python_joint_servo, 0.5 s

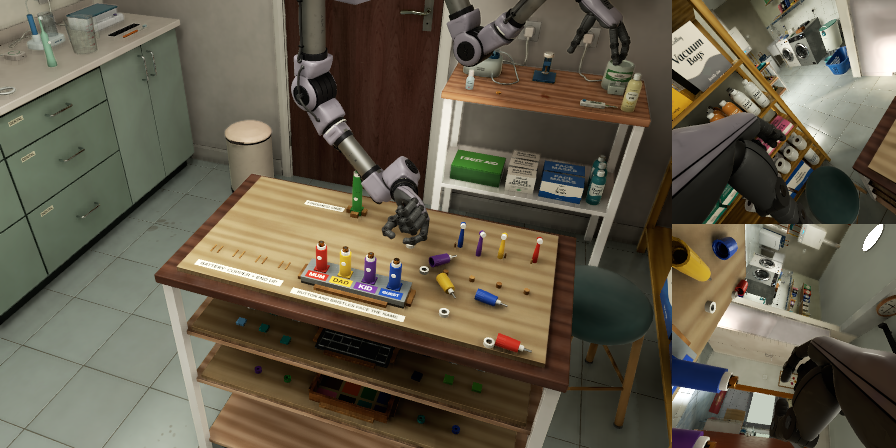R joints -10 -2 63 -115 -57 64, 397 -359 178, 8 -96 -28, 96 0 27, 11, tips 16 28 108, 23 65 109, 5 43 74, -11 40 66, -27 38 59. L joints 24 2 120 2 -107 1, 520 279 461, 0 0 -100, -100 0 0, 96, tips 15 12 123, 26 -105 124, 5 -106 125, -16 -106 122, -40 -102 103. Torso joints 781. Base. Camera 975 -1224 953, -54 61 -58, 75 66 0
right.servo_j([-0.166, -0.041, 1.103, -2.009, -0.999, 1.126])
right.gripper.move(0.011)
right.move_thumb(0.016, 0.028, 0.108)
right.move_index(0.023, 0.065, 0.109)
right.move_middle(0.005, 0.043, 0.074)
right.move_ring(-0.011, 0.040, 0.066)
right.move_little(-0.027, 0.038, 0.059)
left.servo_j([0.424, 0.036, 2.091, 0.037, -1.869, 0.019])
left.gripper.move(0.096)
left.move_thumb(0.015, 0.012, 0.123)
left.move_index(0.026, -0.105, 0.124)
left.move_middle(0.005, -0.106, 0.125)
left.move_ring(-0.016, -0.106, 0.122)
left.move_little(-0.040, -0.102, 0.103)
torso.move(0.781)
base.move(0.000, 0.000, 0.000)

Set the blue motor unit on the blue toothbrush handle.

right.servo_j([-0.165, -0.041, 1.101, -2.011, -1.001, 1.128])
right.move_thumb(0.015, 0.027, 0.108)
right.move_little(-0.027, 0.038, 0.060)
base.move(0.038, -0.025, 0.133)
